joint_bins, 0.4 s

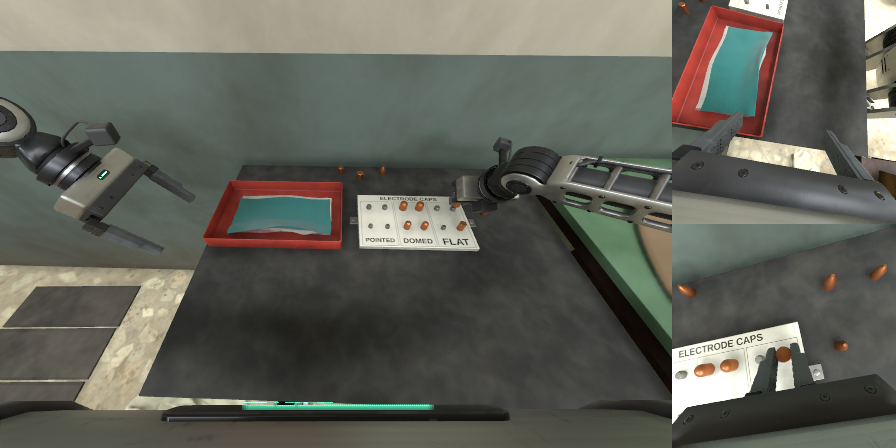R joints 73 65 -92 107 52 -55 56, 509 -311 50, 52 -1 -86, -2 -100 0, 19. L joints 91 83 -96 107 122 -73 -76, 369 295 145, -3 -57 -82, -100 6 0, 109. Torso joints 393. Base. Head 0 52. Camera 115 0 459, 61 0 -79, 0 -100 0

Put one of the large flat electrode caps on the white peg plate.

127 127 128 127 127 129 129 0 128 128 128 128 128 128 128 252 128 128 128 128 128 128
